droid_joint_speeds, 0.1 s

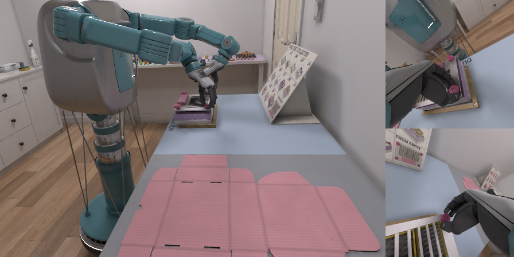R joints 83 17 -98 99 47 -106 131, 489 -98 91, 0 0 -100, 67 -75 0, 22, tips 15 27 125, 24 63 125, 6 65 125. L joints 89 12 -102 52 123 -92 -122, 485 100 92, 1 0 -100, 93 37 1, 22, tips 16 -27 124, 23 -65 125, 6 -63 125. Torso joints 299. Base. Camera 564 -1113 418, -13 91 -39, 99 11 -6

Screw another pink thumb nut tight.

[0.24, 0.36, -0.34, 0.54, -0.33, 0.75, -0.86, 0.73, 0.000, -0.016, -0.001, 0.000, 0.000, 0.000, 0.000, 0.000, 0.000, 0.11, 0.61, -0.17, 0.81, 0.41, 1.04, 1.19, 0.73, 0.001, 0.008, -0.009, 0.000, -0.015, -0.004, 0.000, -0.015, -0.004, 0.001, 0.000, 0.000, 0.00]
